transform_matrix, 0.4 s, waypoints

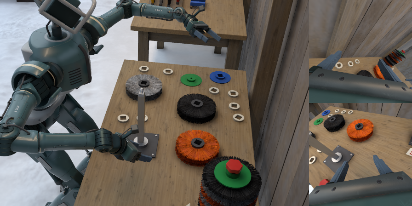R 487 -246 878, 42 61 -67, 82 -57 0, 74. L 577 426 1019, 88 -43 -23, -34 -88 33, 110. Base. Camera 849 -1239 1932, -24 75 -62, 94 33 3
right matrix: 0.382 0.822 0.423 0.487 0.546 -0.569 0.615 -0.246 0.746 -0.004 -0.666 0.878; gripper: 0.074
left matrix: 0.342 -0.342 0.875 0.577 0.212 -0.879 -0.427 0.426 0.916 0.331 -0.228 1.019; gripper: 0.110
base: 0.000 0.000 0.000

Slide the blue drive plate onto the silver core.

right matrix: 0.381 0.822 0.423 0.487 0.546 -0.569 0.615 -0.246 0.746 -0.003 -0.666 0.878
left matrix: 0.511 -0.419 0.751 0.562 -0.124 -0.900 -0.418 0.438 0.851 0.120 -0.512 0.970
